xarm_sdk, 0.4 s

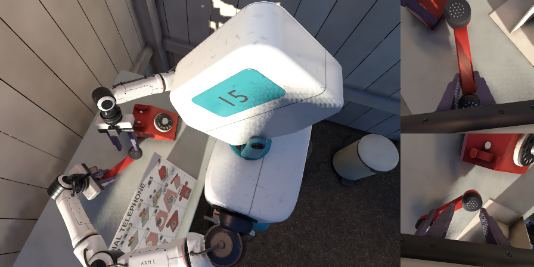R 497 36 142, -16 28 -95, -94 -34 6, 60. L 550 162 65, -8 -37 -93, -87 48 -12, 31. Base. Camera 114 216 1058, 13 -34 -93, -95 -33 -1
right.set_servo_cartesian([496.9, 35.7, 142.2, 176.4, 18.8, -71.4])
right.set_gripper_position(397)
left.set_servo_cartesian([550.3, 161.6, 65.1, -172.5, -21.0, -121.9])
left.set_gripper_position(206)
base.move(0.0, 0.0, 0.0)

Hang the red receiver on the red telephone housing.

right.set_servo_cartesian([498.5, 29.4, 188.9, 167.7, 31.5, -82.4])
left.set_servo_cartesian([541.3, 144.9, 123.9, -152.4, -21.2, -142.7])
left.set_gripper_position(3)
